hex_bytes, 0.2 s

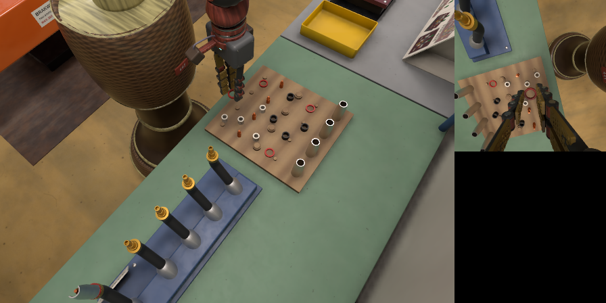R -14 562 440, 1 100 1, -62 0 79, 25. Camera 711, -4 90 44, 100 5 0

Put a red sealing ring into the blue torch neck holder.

A4470F6C68037FC875DC3
